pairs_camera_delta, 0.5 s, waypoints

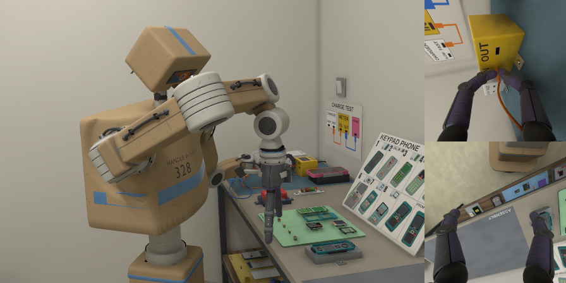R 143 190 973, 5 98 21, 30 -21 93, 126, tips 0 -74 146, 0 74 147. L 381 108 1980, 77 11 63, -20 98 7, 0, tips 0 13 147, 0 -4 143. Base. Camera 581, -5 -98 -21

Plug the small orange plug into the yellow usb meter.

R: position x=+0 y=+0 z=+0 rotation rx=+0.0 ry=+0.0 rz=+0.1 index index_x=+0 index_y=+0 index_z=+0 | L: position x=-12 y=+1 z=-16 rotation rx=-3.1 ry=-1.0 rz=+3.9 grip=+24 thumb thumb_x=+0 thumb_y=+10 thumb_z=-1 index index_x=+0 index_y=-15 index_z=+3 | base forward=+0 left=+0 turn_left=+0.0
